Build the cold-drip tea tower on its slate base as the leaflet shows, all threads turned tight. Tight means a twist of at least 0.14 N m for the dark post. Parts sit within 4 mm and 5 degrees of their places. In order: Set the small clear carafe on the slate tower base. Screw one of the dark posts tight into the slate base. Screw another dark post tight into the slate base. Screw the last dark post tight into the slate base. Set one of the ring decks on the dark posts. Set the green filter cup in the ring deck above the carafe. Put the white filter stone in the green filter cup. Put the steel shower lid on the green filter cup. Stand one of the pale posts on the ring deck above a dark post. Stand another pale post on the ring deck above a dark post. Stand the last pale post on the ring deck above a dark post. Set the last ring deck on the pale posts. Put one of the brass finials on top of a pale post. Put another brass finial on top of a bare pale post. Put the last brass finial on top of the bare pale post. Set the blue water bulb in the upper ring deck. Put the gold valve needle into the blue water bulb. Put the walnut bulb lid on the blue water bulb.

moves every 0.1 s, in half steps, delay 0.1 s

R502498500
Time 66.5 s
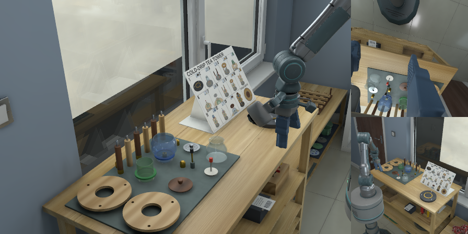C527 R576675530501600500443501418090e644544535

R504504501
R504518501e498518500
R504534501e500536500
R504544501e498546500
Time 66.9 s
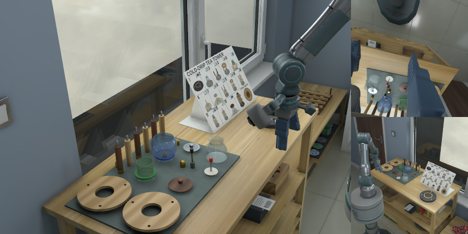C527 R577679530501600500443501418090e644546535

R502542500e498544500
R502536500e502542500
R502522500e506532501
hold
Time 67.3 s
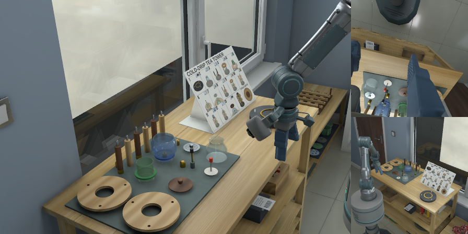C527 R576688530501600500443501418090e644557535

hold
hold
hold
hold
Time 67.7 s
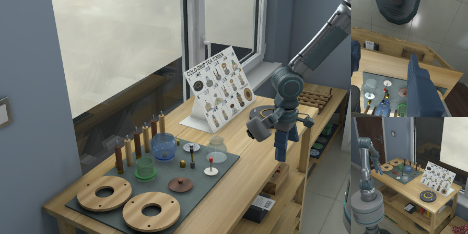C527 R576688530501600500443501418090e644557535

B502502500
B510508500
B521518500
B532527500
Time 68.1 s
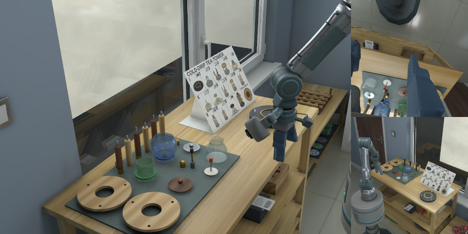C527 R574688530500600500443500418090e642557535

B539534499
B543537499
B544538499
B542536500
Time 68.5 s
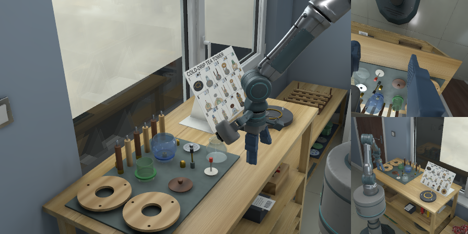C527 R551688528501600500443501418090e622557533

B535530500
B525522500
B514512500
hold
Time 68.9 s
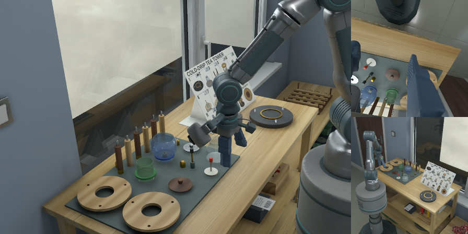C527 R532688526501600500443501418090e601557531

hold
hold
hold
hold
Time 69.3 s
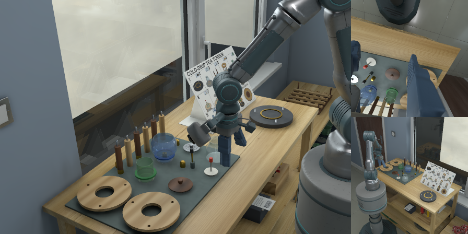C527 R533688526501600500443500418090e601557531

hold
hold
R502502523500500500490
R500506551
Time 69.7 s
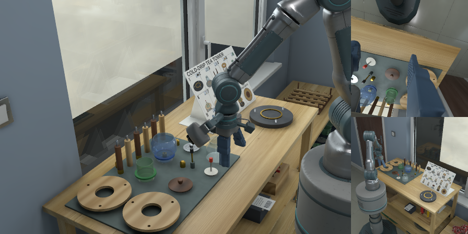C527 R533688527501600500443501418089e600557531

R496510583
R496514605
R496516617
R495516623
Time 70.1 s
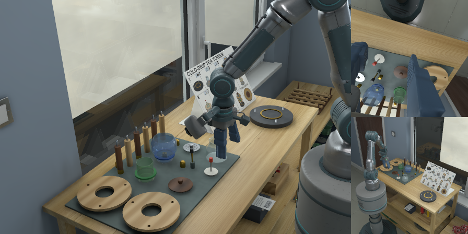C527 R532691544501600499443500418080e598558536

R495516625
R495516623
R493516623504500503500
R495516623
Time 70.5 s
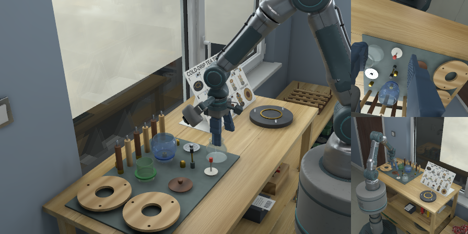C527 R530695570501600499443499418080e592561547

R495516623
R494520619
R496534597
R498548569
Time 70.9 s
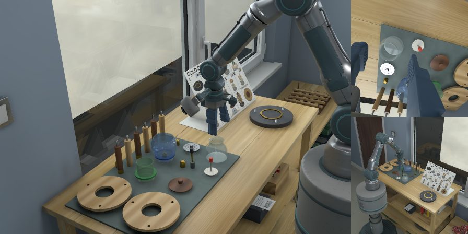C527 R528700595500600499443499418080e586566559

R500550536
R500544512
R500526500
hold
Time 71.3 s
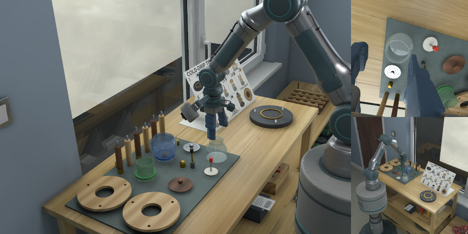C527 R528710602500600499443500418080e580573567

hold
hold
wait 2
R502496498
hold
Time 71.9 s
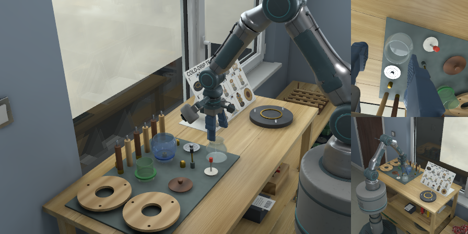C527 R528711602500600500443500418080e580573568

hold
hold
R501518496500498500500
R499540494
R501546496
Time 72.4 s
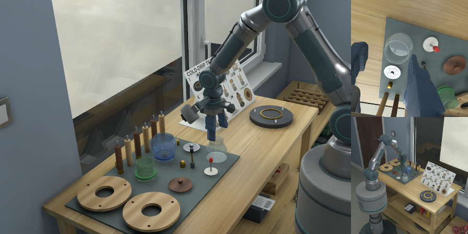C527 R528713602500600500444500417080e577575569

R502536500
R506520501
R504506501
R502498500
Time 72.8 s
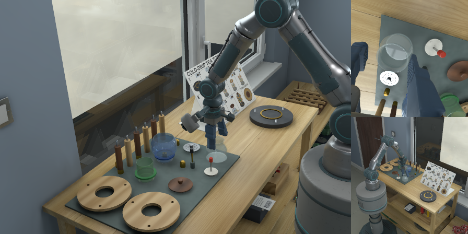C527 R528720602500600500444500417080e575578571

R502498500500500500477
R502498500
hold
hold
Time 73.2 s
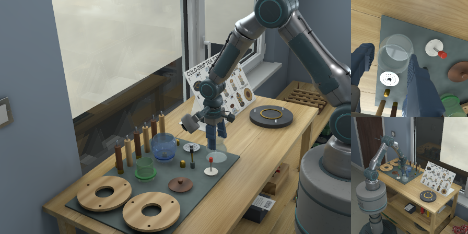C527 R528720602500600500444500417063e575578571

hold
hold
R502500498500500500492
hold
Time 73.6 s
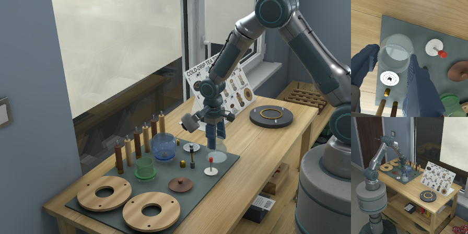C527 R528720602500600500444500417062e575578571

hold
R502476498
R506452503
R523440520
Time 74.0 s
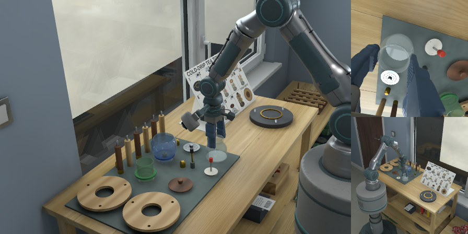C527 R529715602500600500444500417062e577575569

R541444544
R561458569
R576474588
R583484595
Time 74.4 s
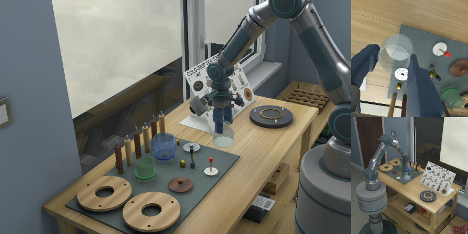C527 R538707613500600499444499417062e585571571

R585484598
R585484596
R585484596
R585484596
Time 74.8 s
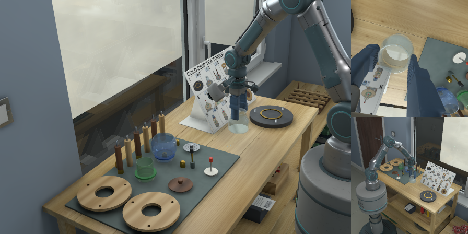C527 R556704634499600499444498417061e595571580

R583484595
R583484595
R583482595
R585482596
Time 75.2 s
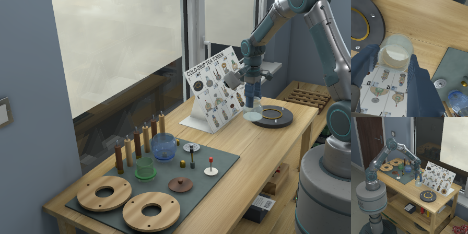C527 R574701655499600499444498417061e603573589

R583482595
R584484593
R578488588
R565506572
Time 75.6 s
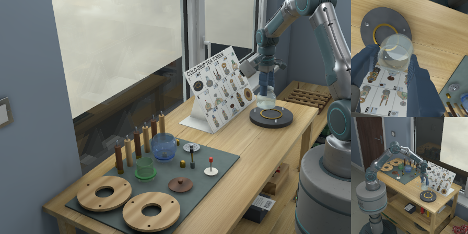C527 R591698675499600499444498417061e612579599

R546526552
R524540526
R507542507502500498500
R500526498
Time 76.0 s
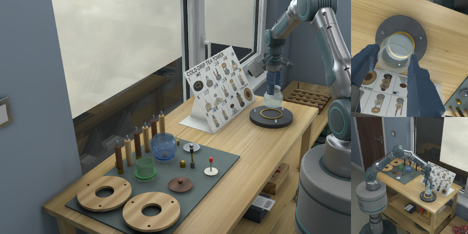C527 R600705685500600499444499417061e616586607

hold
hold
R501496496
hold
R498504498
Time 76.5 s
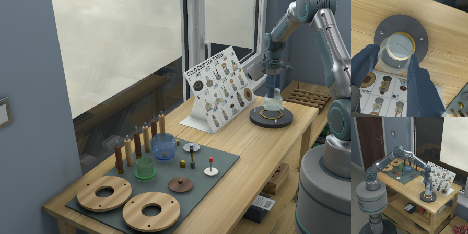C527 R600708685500600499444499417061e615588609

R496518499
R494528499
R496530497
R499524496
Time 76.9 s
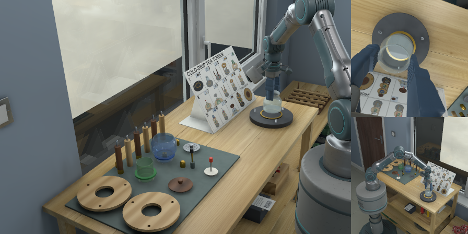C527 R599712685500600499444499417061e615590610

R501518496
R501512496
hold
hold
